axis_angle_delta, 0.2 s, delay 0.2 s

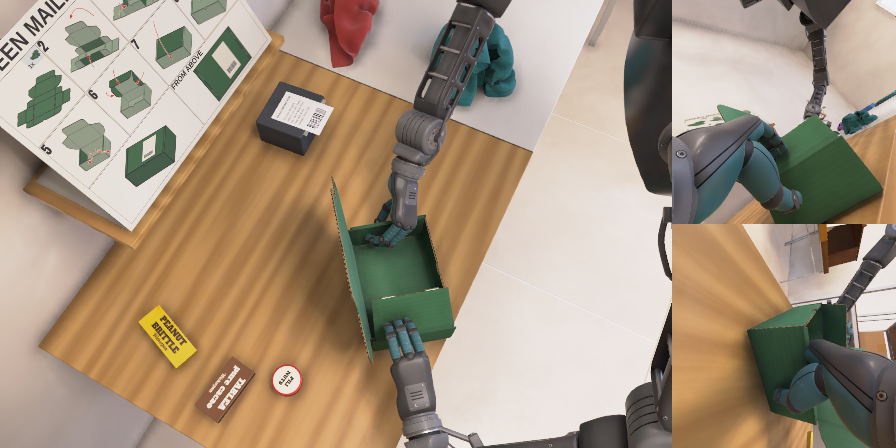R 401 56 35, 62 31 -72, -50 87 -5, 3, tips 19 44 123, 21 63 124, 5 61 124, -12 59 120. L 313 280 86, 31 -74 -60, -24 55 -80, 58, tips 15 -10 124, 21 -84 126, 4 -83 125, -12 -84 122. Base. Camera 346 551 1138, 11 -41 -91, -98 -18 -4

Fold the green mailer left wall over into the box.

right position: -0.2 -0.5 -1.1; rotation: 0.00 -0.99 0.14 2.1; gripper: 0.0; thumb: 0.1 2.7 -1.5; index: -0.1 -1.4 -0.5; middle: -0.1 -0.5 -0.3; ring: 0.0 -0.1 0.0
left position: 0.7 -2.4 0.6; rotation: 0.40 0.18 -0.90 3.2; thumb: 0.0 0.1 0.0; index: 0.0 0.0 0.0; middle: 0.0 0.0 0.0; ring: 0.0 0.0 0.0
base: 0.0 0.0 0.0
